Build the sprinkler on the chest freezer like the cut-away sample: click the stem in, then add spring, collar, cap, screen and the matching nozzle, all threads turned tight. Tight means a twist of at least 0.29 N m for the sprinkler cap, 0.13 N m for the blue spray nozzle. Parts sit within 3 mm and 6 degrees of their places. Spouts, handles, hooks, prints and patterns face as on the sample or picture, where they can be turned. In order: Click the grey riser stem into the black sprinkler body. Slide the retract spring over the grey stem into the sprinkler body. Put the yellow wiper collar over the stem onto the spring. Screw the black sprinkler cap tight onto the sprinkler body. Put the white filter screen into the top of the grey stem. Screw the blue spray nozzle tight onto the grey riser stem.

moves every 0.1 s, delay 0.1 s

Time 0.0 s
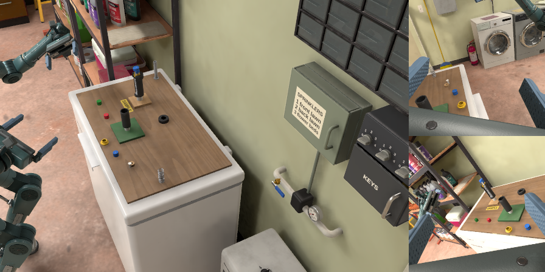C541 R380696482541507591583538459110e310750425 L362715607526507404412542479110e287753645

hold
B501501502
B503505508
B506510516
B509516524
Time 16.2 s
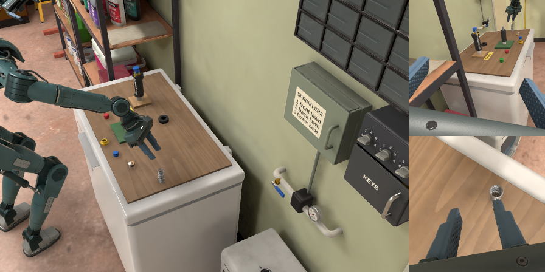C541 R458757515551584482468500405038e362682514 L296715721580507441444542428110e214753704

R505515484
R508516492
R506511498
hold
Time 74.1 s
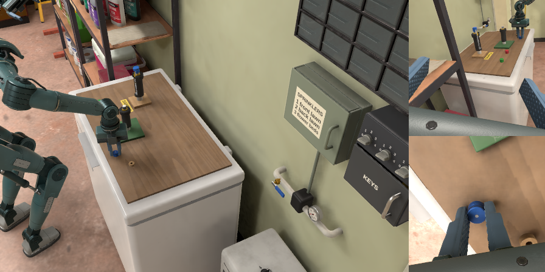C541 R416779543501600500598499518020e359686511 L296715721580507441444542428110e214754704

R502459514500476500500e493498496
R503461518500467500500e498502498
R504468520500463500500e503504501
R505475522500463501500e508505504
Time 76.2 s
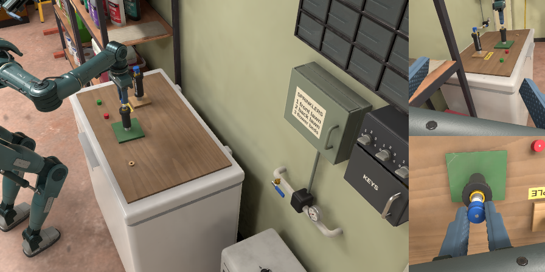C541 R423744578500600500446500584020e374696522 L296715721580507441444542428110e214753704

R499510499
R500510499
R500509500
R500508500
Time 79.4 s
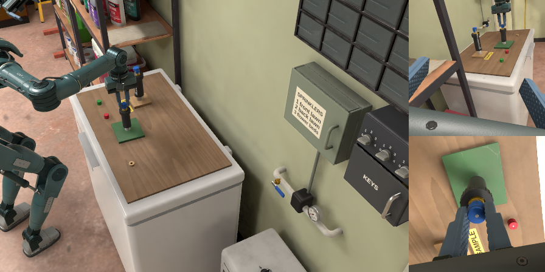C541 R422749578500600501404500472020e374696521 L296715721580507441444542428110e214753704

R500504500500556501500
R500504500500537501500
hold
R500504500500503500500
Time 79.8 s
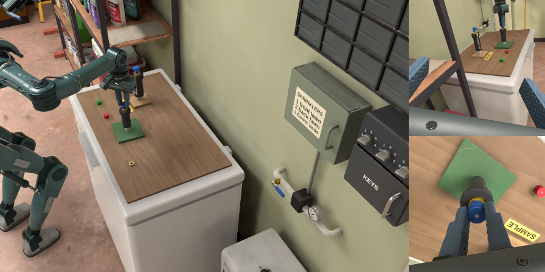C541 R422749578500600501406500535020e374696521 L296715721580506441444542428110e214753704

hold
hold
R500503500500500501513
R500502500500496501500
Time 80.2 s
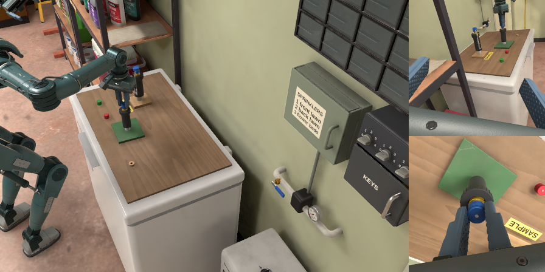C541 R422749578500600501407500536020e374695521 L296715721580506441444542428110e214753704

R500500500501477500500
R500498500501456499500
R500499500500445499500
R500500500500443500500
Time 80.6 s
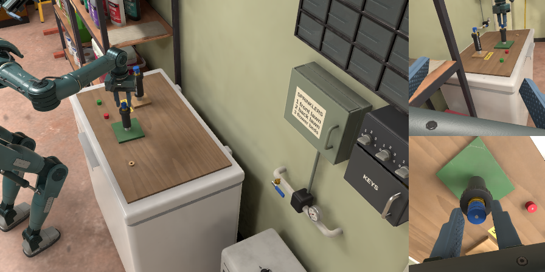C541 R422749578500600501401500484033e373695521 L296715721580507441444542428110e214753704

R500500500500443500500
R500500500500442500500
R500500500500442499500
R500500500500443500500e501503500
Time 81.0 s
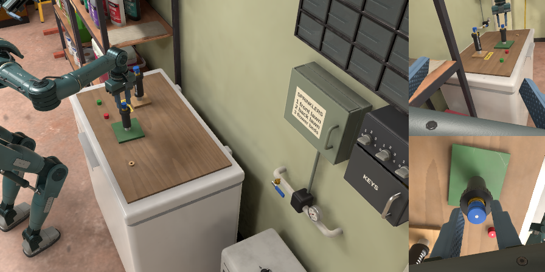C541 R422749578500600501437500422033e374695521 L296715721580507441444542428110e214753704

R500500500500443500500
R500500501501443500500
R500500500501443500500
R500500500501442500500
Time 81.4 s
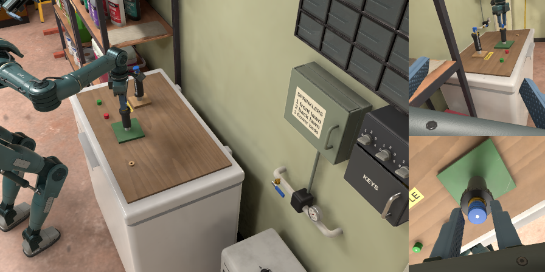C541 R422749579500600501515501401033e374696521 L296715721580507441444542428110e214753704

R500500500500442499500
R500500500500443499500
R500500500500443500500
R500500500500443500500
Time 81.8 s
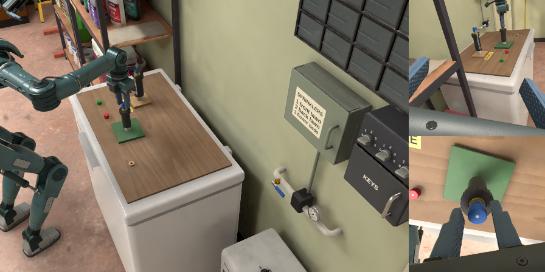C541 R422749578500600501583500445033e373695521 L296715721580507441444542428110e214753704

R500500500500442500500
R500500500501442500500
R500500500501443500500e500502499
R500500500500443500500
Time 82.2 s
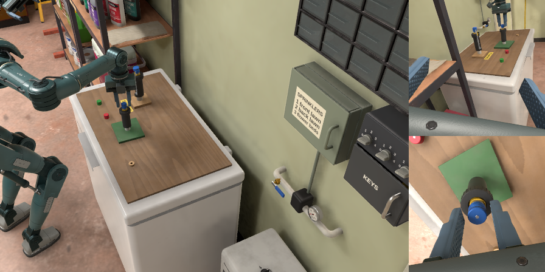C541 R422749579500600501597500525033e374695521 L296715721580507441444542428110e214753704

R500500500500442500500
R500500500500442500500
R500500500500443499500
R500500500500447499500
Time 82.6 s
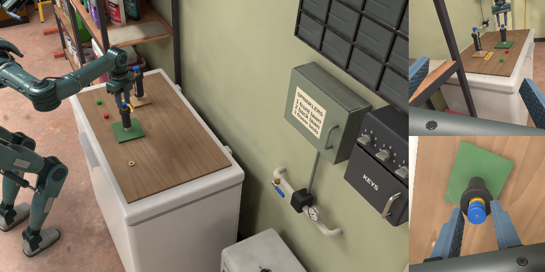C541 R422749578500600501546500589033e374696521 L296715721580507441444542428110e214753704

R500500500500466500500
R500500500500487501467
hold
R500500500500500500500
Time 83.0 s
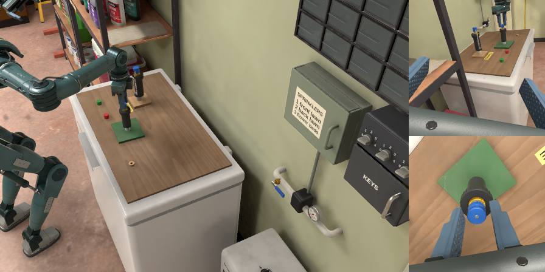C541 R422749578500600501507499600027e374696521 L296715721580507441444542428110e214753704

hold
hold
hold
R500500500500501500500
R500501500500508500500
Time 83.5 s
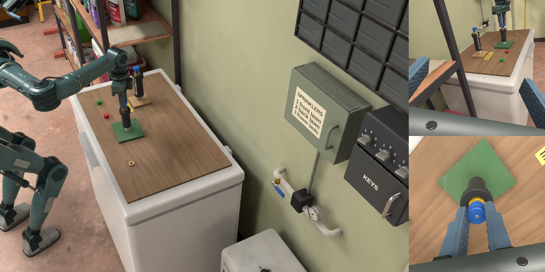C541 R422749578500600501507499600020e374696521 L296715721580507441444542428110e214753704

R500501500500518500500
R500502500500535500500
R500502500500551500500
R500502500500559500500e501502500
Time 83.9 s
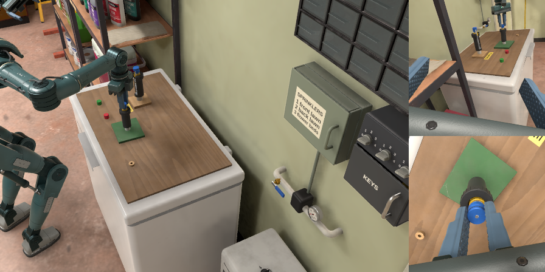C541 R422749578500600501543499590020e374695521 L296715721580507441444542428110e214753704

R500502500500561500500
R500502500500561500500
R500502500500561500500
R500502500500561501500
